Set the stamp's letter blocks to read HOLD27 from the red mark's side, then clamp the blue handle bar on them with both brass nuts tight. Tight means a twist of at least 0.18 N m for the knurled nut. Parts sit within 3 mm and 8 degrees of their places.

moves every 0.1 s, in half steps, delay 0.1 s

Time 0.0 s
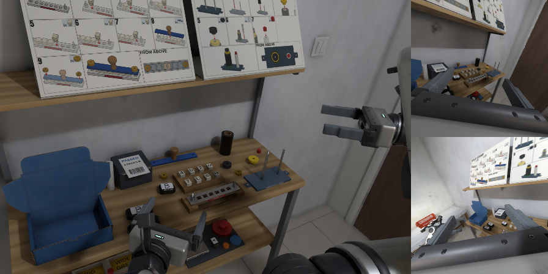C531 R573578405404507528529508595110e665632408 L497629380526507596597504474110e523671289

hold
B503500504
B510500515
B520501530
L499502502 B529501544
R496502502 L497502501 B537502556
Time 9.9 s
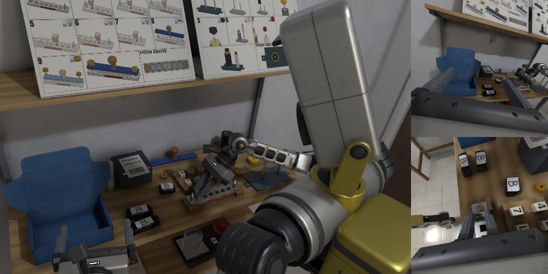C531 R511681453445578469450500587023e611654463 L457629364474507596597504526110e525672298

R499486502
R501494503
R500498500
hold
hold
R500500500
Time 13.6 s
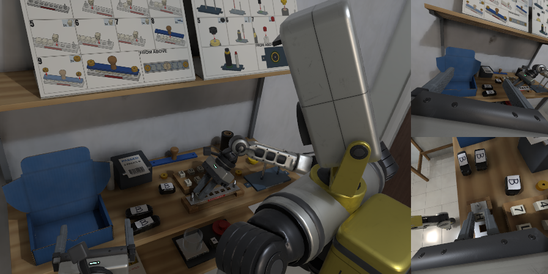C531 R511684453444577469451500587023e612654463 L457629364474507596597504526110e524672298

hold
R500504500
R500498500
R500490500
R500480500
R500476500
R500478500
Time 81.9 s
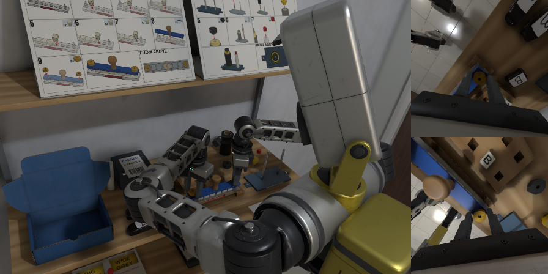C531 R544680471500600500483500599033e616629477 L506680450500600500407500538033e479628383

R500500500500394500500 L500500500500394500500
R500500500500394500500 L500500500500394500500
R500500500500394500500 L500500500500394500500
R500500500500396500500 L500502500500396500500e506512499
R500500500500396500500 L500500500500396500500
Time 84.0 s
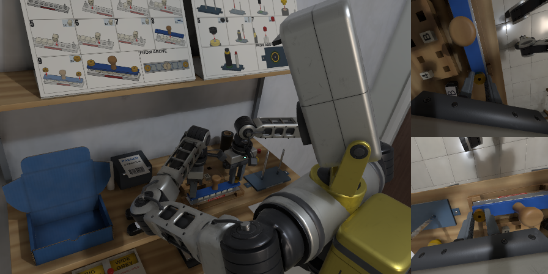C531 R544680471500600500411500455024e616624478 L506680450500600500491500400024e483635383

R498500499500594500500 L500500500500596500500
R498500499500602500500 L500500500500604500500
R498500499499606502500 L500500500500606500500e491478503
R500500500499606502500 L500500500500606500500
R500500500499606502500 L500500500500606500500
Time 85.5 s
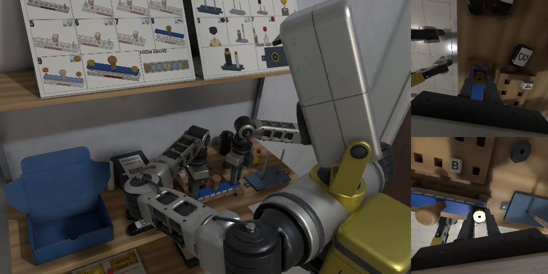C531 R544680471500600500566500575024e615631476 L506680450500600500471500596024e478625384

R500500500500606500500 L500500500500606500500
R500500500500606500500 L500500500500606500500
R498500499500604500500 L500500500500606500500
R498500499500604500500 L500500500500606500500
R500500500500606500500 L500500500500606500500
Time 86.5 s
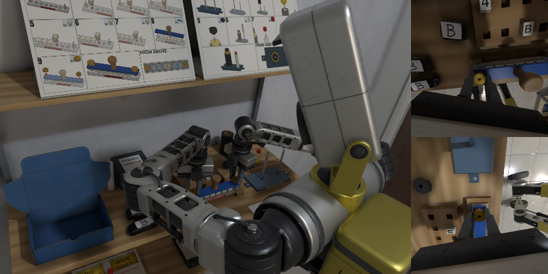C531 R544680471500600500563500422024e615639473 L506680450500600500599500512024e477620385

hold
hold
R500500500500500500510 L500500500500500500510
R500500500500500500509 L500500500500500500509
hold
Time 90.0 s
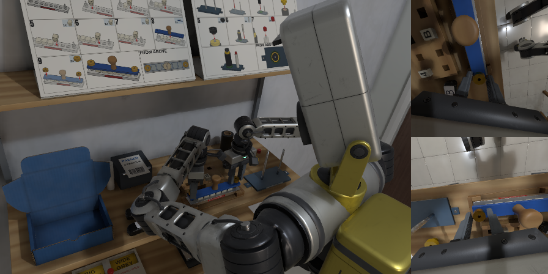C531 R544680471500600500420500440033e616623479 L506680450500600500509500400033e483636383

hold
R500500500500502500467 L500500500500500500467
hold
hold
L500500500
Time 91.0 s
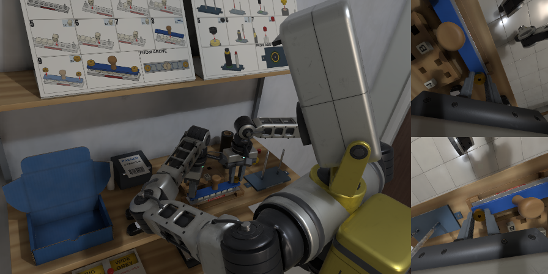C531 R544680471500600500405500470024e616624478 L506680450500600500476499403024e482635383

R500500500500604500500 L500500500501604498500e488480499
R498500499500606500500 L500500500501606498500
R498500499500606500500 L502500501500606500500
R498500499500606500500 L502500501500606500500
R498500499500604500500 L502500501501606498500
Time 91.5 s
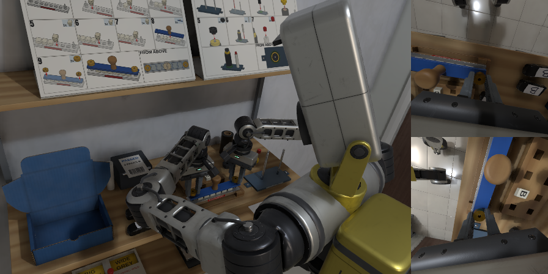C531 R544680471500600500427500568024e616627478 L506680450500600500404500473024e480630383

R498500499500604500500 L502500501501606498500
R498500499500606500500 L502500501500606500500e495480504
R498500499500606500500 L502500501500606500500
R498500499500606500500 L502500501501606498500
R498500499500606500500 L502500501500606500500
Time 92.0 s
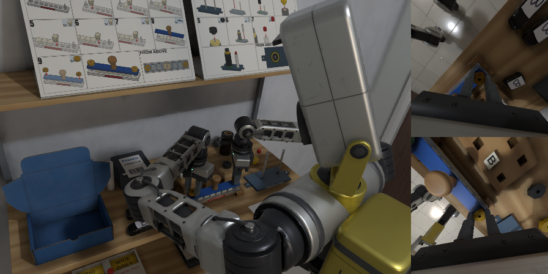C531 R544680471500600500514500599024e616630476 L506680450500600500423500564024e479626384

R498500499500606500500 L502500501500606500500
R498500499500604500500 L502500501500604500500
R498500499500604500500 L502500501500604500500
R500500500500606500500e499508497 L503500499500606500500e496484502
R500500500500606500500 L503500499500606500500
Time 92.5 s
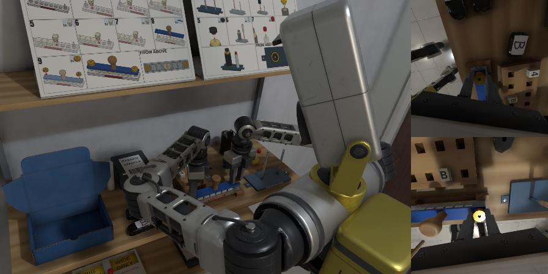C531 R544680471500600500589500545024e615634475 L506680450500600500509500600024e478623384

R500500500500606500500 L503500499498606499500
R498500499500606500500 L502500501500606500500
R498500499500606500500 L500500500500606500500
R498500499500606500500 L500500500500606500500
R500500500500596500500 L500500500500596500500e499490502
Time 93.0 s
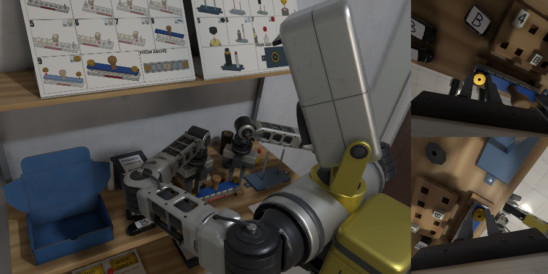C531 R544680471500600500592500460024e615637474 L506680450500600500582500557024e477621384

R500500500500580500500 L500500500500580500500
R500500500500554500500 L500500500500554500500
R500500500500524500500 L500500500500524500500
R500500500500506500500 L500500500500506500500
hold
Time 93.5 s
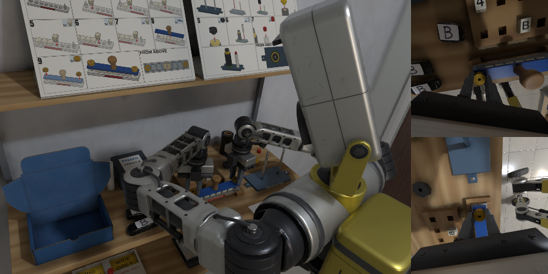C531 R544680471500600500561500421024e615639473 L506680450500600500599500510024e477620384

hold
R500500500500500500510 L500500500500500500510
R500500500500500500509 L500500500500500500509
hold
hold
R500500500500486500500 L500500500500486500500
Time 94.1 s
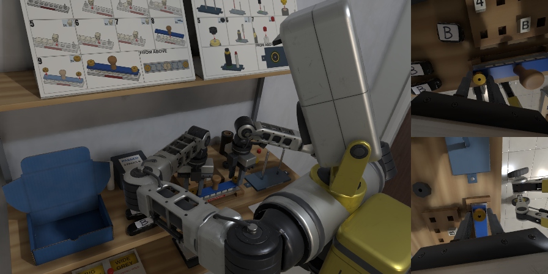C531 R544680471500600500561500421033e615639473 L506680450500600500600500510033e477620384

R500500500500462500500 L500500500500462500500
R500500500500434500500 L500500500500434500500
R500500500500412500500 L500500500500412500500e500502500
R500500500502400501500 L500500500500400500500
R500500500500396500500 L500500500500396500500
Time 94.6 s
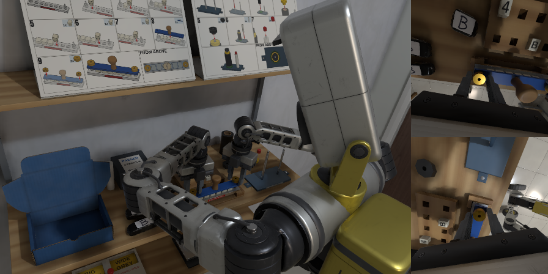C531 R544680471500600500593500462033e615637474 L506680450500600500581500559033e477621384

R500500500500394500500 L500500500500394500500
R499500502500394500500 L500502500500394500500
R500500500500394500500 L500500500500394500500e501506498
R500500500500394500500 L500500500498394499500
R500500500500394500500 L500500500498394499500
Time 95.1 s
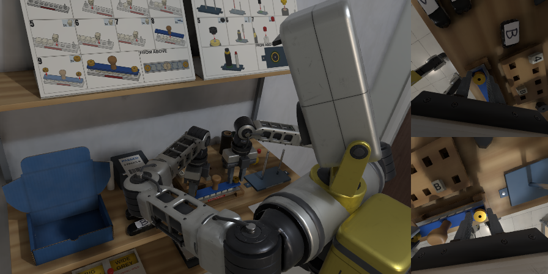C531 R544680471500600500584500555033e615632476 L506680450500600500498500600033e478623384

R500500500500396500500 L500502500500396500500
R500500500500396500500 L500500500500396500500
R500498500500394500500 L500500500500394500500e501506498
R500500500500394500500 L500500500500394500500
R500500500500394500500 L500498500500394500500
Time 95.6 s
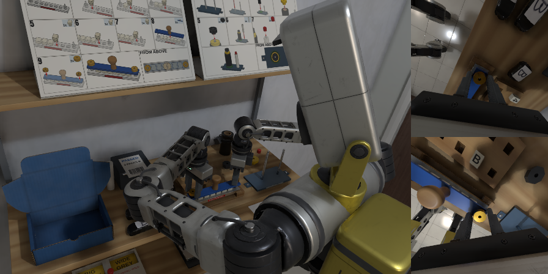C531 R544680471500600500512500599033e615630477 L506680450500600500422500563033e479626384

R500500500500394500500 L500500500500394500500
R500500500500394500500 L500500500500394500500
R500500500500396500500 L500500500500396500500
R500500500500396500500 L500500500500396500500e504510501
R500500500500394500500 L500502500500394500500
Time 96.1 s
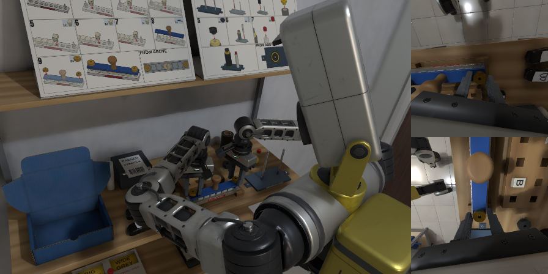C531 R544680471500600500419500559033e616626478 L506680450500600500407500463033e480630383

R500500500500394500500 L500500500500394500500
R500500500498394499500 L501500498500394500500
R500500500500394500500 L500500500500396500500
R500500500500404500500 L500500500500404500500e506510499
R500500500500422500500 L500500500500420500500
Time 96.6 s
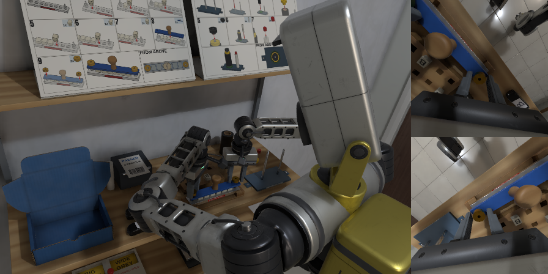C531 R544680471500600500406500467033e616624478 L506680450500600500477500403033e482635383

R500498500500446500500 L500500500500446500500
R500500500 L500502500500476500500
R500500500500494500500 L500500500500494500500
hold
R500500500500500500467 L500500500500500500467
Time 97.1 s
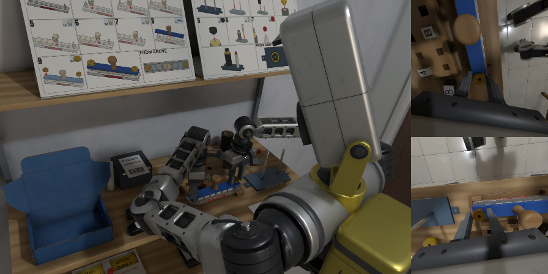C531 R544680471500600500421500439033e616623479 L506680450500600500510500401033e483635383

hold
hold
hold
R500500500500514500500 L500500500500514500500
R500500500500538500500 L500500500500540500500
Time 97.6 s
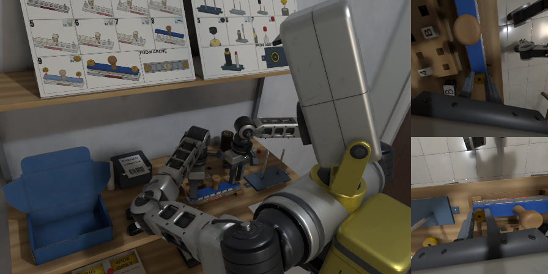C531 R544680471500600500419500442024e616624479 L506680450500600500507500400024e483635383

R500500500500566500500 L500500500500566500500
R500500500500588500500 L500500500500588500500
R498500499500600500500 L500500500500600500500
R498500499500606500500 L500500500500604500500e490480500
R498500499500606500500 L500500500500606500500
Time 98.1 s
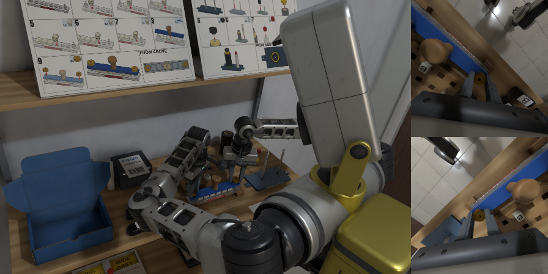C531 R544680471500600500400500507024e616625478 L506680450500600500442500419024e481633383

R498500499500606500500 L500500500500606500500
R500500500500606500500 L502500501500606500500
R500500500500604500500 L502500501500606500500
R498500499500604500500 L502500501500606500500e495482504
R498500499500606500500e498504499 L502500501500606500500
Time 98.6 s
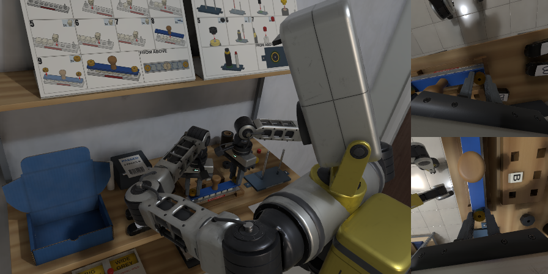C531 R544680471500600500449500586024e616628477 L506680450500600500400500502024e480629383

R498500499499606502500 L502500501500606500500
R498500499499606502500 L502500501500606500500
R498500499500606500500 L502500501500606500500
R498500499500606500500 L502500501500606500500
R498500499500606500500 L503500499500604500500
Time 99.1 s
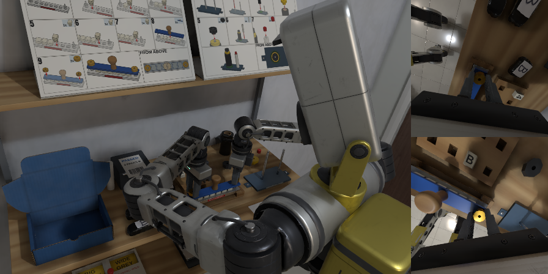C531 R544680471500600500542500591024e616630477 L506680450500600500445500584024e478625384

R500500500500606500500 L503500499500604500500e498486503
R500500500500604500500 L503500499500606500500
R500500500500604500500 L502500501500606500500
R500500500500606500500 L502500501500606500500
R500500500500606500500 L502500501500606500500
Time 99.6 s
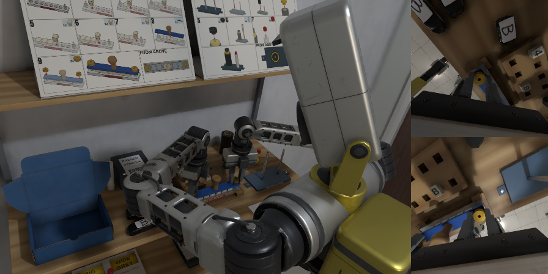C531 R544680471500600500600500508024e615635475 L506680450500600500546500589024e478622384

R498500499500606500500 L500500500500606500500e499488504
R498500499500606500500 L500500500500606500500
R498500499500596500500 L500500500500596500500
R500500500500580500500 L500500500500580500500
R500500500500554500500 L500500500500554500500
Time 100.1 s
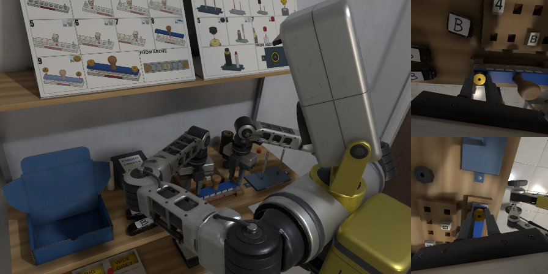C531 R544680471500600500569500428024e615639473 L506680450500600500598500521024e477620384

R500500500500524500500 L500500500500526500500
R500500500500506500500
hold
hold
R500500500500500500510 L500500500500498500510
R500500500500500500509 L500500500500498500509
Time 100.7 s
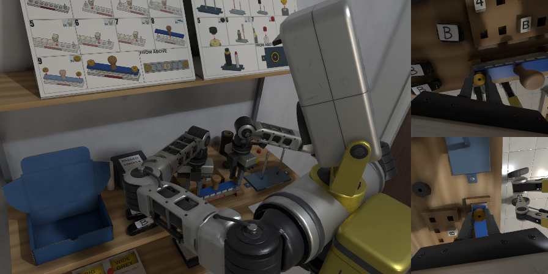C531 R544680471500600500561500421024e615639473 L506680450500600500600500509024e477620384

hold
hold
hold
hold
R500500500500486500500 L500500500500486500500
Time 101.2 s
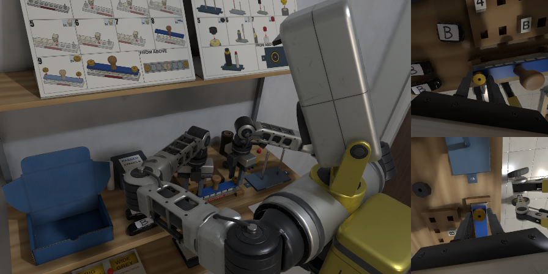C531 R544680471500600500561500421033e615639473 L506680450500600500599500510033e477620384

R500500500500462500500 L500500500500462500500e501496503
R500500500500434500500 L500500500500436500500
R500500500500412500500 L500500500500412500500
R500500500502400501500 L500500500500400500500
R500500500502396501500 L500500500500396500500
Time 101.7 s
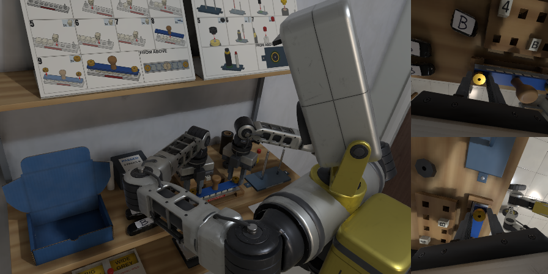C531 R544680471500600500593500463033e615636474 L506680450500600500581500559033e478621384

R500500500500394500500 L500502500500394500500
R500500500500394500500 L500500500500394500500e499504497
R500500500500394500500 L500500500500394500500
R500500500500394500500 L500500500500394500500
R499500502500396500500 L500500500500394500500
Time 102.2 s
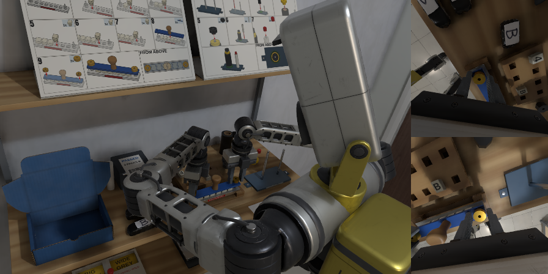C531 R544681471500600500583500555033e616632476 L506680450500600500497500600033e478624384

R499500502500396500500 L500500500500396500500
R500500500500394500500 L500500500500396500500e501506498
R500500500500394500500 L501500498498394499500
R501500498500394500500 L500500500498394499500
R500500500500394500500 L500502500500394500500
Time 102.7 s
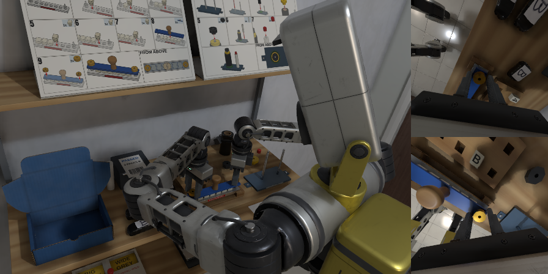C531 R544681471500600500512500599033e616630477 L506680450500600500422500563033e478626384

R500500500500394500500 L500500500500394500500
R500500500500396500500 L500500500500396500500
R500498500500396500500 L500500500500396500500e504508501
R500500500500394500500 L500500500500394500500
R500500500500394500500 L500500500500394500500
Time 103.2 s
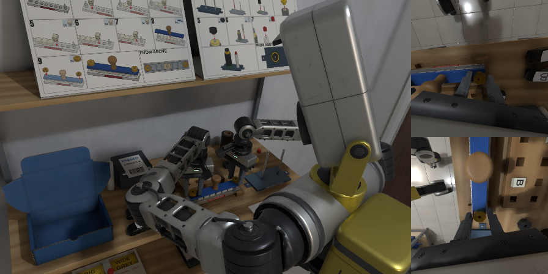C531 R544680471500600500419500559033e616626478 L506680450500600500407500463033e480630383

R500500500500396500500 L500500500500394500500
R500500500500396500500 L500500500500396500500
R500500500500394500500 L500500500500396500500e506512499
R500500500500402500500 L500500500500404500500
R500500500500420500500 L500500500500420500500
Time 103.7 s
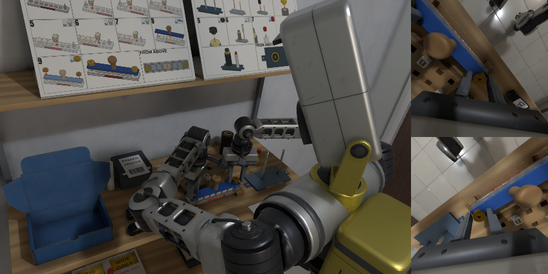C531 R544681471500600500403500476033e616624478 L506680450500600500469500405033e482633383

R500500500500446500500 L500500500500446500500
L500500500500474500500
R500500500500494500500
hold
R500500500500500500467 L500500500500502500467
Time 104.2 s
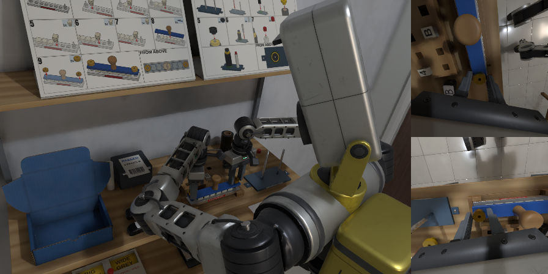C531 R544681471500600500421500439033e616623479 L506680450500600500510500401033e483635383

hold
hold
hold
R500500500500514500500 L500500500500514500500
R500500500500540500500 L500500500500538500500
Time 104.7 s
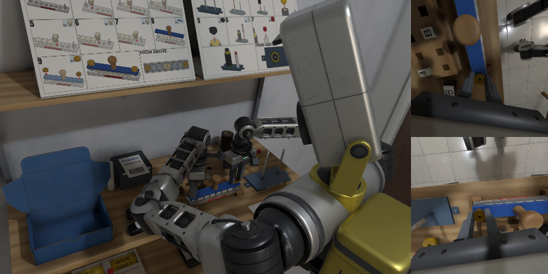C531 R544681471500600500421500439024e616623479 L506680450500600500510500400024e483635383

R500500500500566500500 L500500500500566500500
R500500500500588500500 L500500500500588500500
R500500500500600500500 L500500500500600500500e489480502
R500500500500604500500 L500500500500604500500
R500500500500606500500 L500500500500606500500
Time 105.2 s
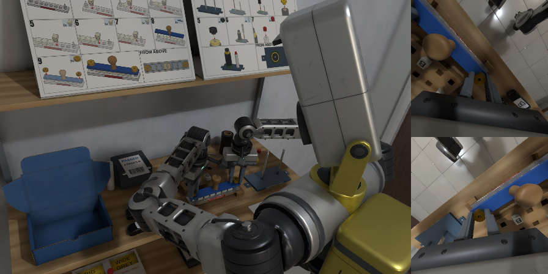C531 R544681471500600500400500507024e616626478 L506680450500600500441500419024e481631383

R500500500500606500500e501504498 L500500500500606500500
R500500500500606500500 L500500500500606500500
R500500500500606500500 L502500501500606500500
R498500499499606502500 L502500501500606500500
R498500499499606502500 L502500501500606500500e494484501
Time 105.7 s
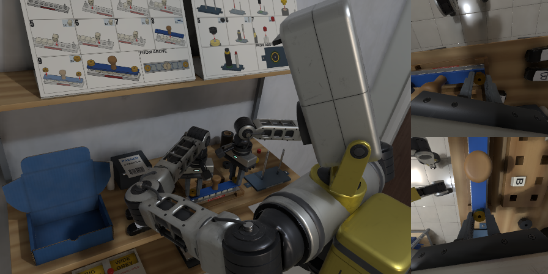C531 R544681471500600500449500586024e616628477 L506681450500600500400500502024e479628383

R498500499500604500500 L502500501500604500500
R498500499500604500500 L502500501500604500500
R498500499500606500500 L502500501500606500500
R498500499500606500500 L502500501500606500500
R498500499502606501500 L502500501500606500500e498484503
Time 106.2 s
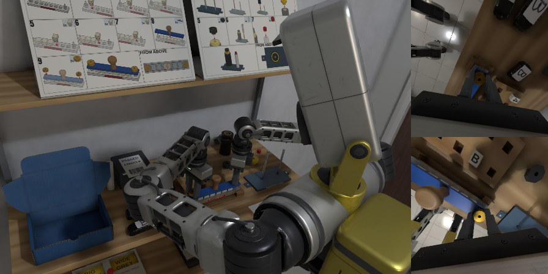C531 R544681471500600500542500591024e615631476 L506681450500600500445500583024e478625384

R498500499502606501500 L503500499500606500500
R498500499500606500500 L503500499500606500500
R500500500500604500500 L503500499500606500500
R500500500500604500500 L502500501500606500500
R500500500500606500500 L502500501500606500500
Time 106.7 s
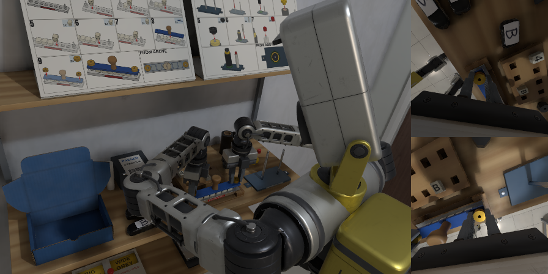C531 R544681471500600500598500518024e615635475 L506681450500600500537500593024e478622384

R498500499500606500500 L502500501500606500500e497486501
R498500499500606500500 L500500500500606500500
R498500499500596500500 L500500500500596500500
R498500499500580500500e499506497 L500500500500580500500
R500500500500554500500 L500500500500554500500
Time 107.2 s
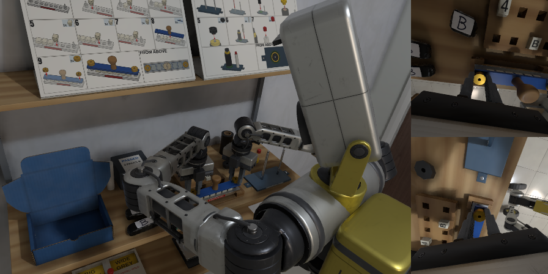C531 R544681471500600500578500438024e615639473 L506681450500600500594500534024e477620384

R500500500500524500500 L500500500500524500500
R500500500500506500500 L500500500500506500500
hold
hold
R498500499500500500510 L500500500500500500510
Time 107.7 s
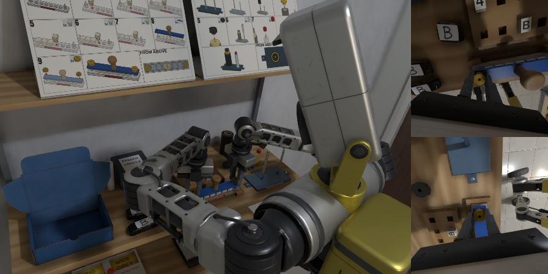C531 R544681471500600500561500421024e615639473 L506681450500600500600500510024e477620385

R498500499500500500509 L500500500500500500509
hold
hold
R502500501500486500500 L500500500500486500500
R502500501500462500500 L500500500500462500500
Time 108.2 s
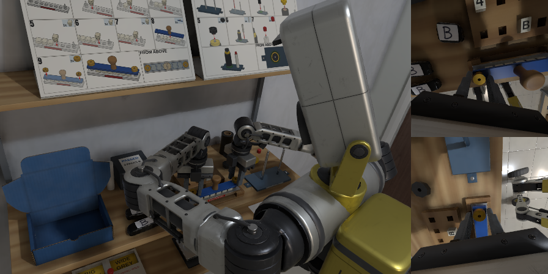C531 R544681471500600500564499423033e615639473 L506681450500600500599500513033e477620385

R500500500500434500500 L500500500500434500500
R500500500502412501500 L500500500500412500500e500502500
R500500500502400501500 L500500500500400500500
R500500500500396500500 L500500500500396500500
R500498500500394500500 L500500500500394500500
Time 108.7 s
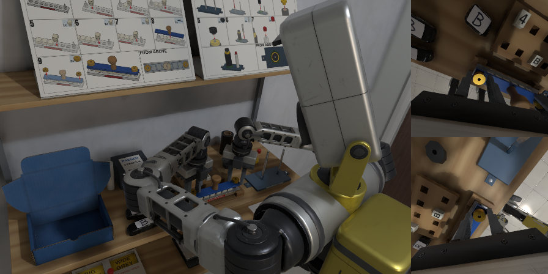C531 R544681471500600500600500490033e615635475 L506681450500600500561500579033e478621384

R500500500500394500500 L498502499500394500500
R500500500500396500500 L500500500500394500500e501506498
R500500500500396500500 L500500500500396500500
R502500501500396500500 L502500501500396500500
R500500500500394500500 L501500498500396500500
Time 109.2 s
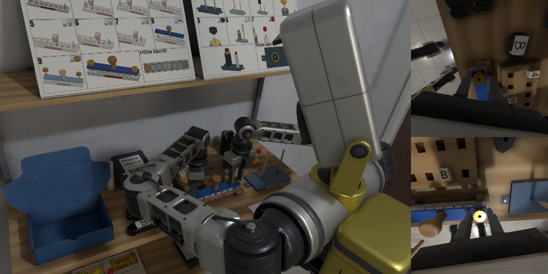C531 R544681471500600500572500569033e616632476 L506681450500600500479500598033e478623384

R498500499500394500500 L500500500500394500500e503510499
R500500500500394500500 L500500500498394499500
R500500500500396500500 L500500500498394499500
R500500500500396500500 L500500500500396500500
R500500500500396500500 L500500500500396500500e503508499
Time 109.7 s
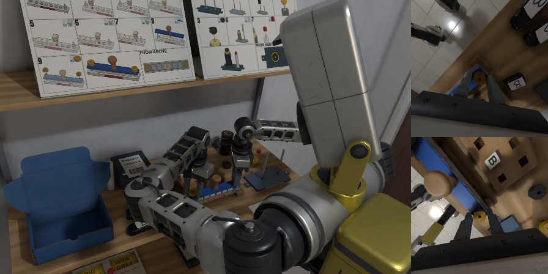C531 R544681471500600500484500599033e616629477 L506681450500600500408500538033e479627384

R500500500500394500500 L500500500500396500500
R499500502500394500500 L500500500500394500500
R500500500500396500500 L500500500500394500500
R502498501500404500500 L500500500500404500500
R500500500500420500500 L500500500500422500500e503506499
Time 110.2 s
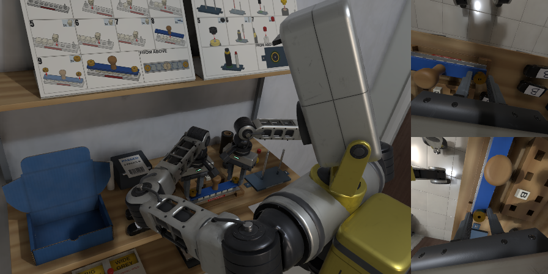C531 R544681471500600500407500537033e616626478 L506681450500600500420500440033e480631383

R500500500500446500500 L500500500500446500500
R498500499500476500500 L500500500
R500500500500494500500 L501502498500494500500
hold
R500500500500500500467 L500500500500500500467
